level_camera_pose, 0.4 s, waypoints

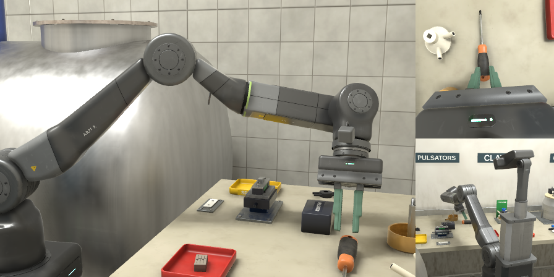R 248 309 832, -13 90 -41, -95 0 30, 20. Camera 367, 0 18 98, 100 0 0
R562577458487590459405500530020

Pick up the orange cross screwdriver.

R563587457486590460405500532055
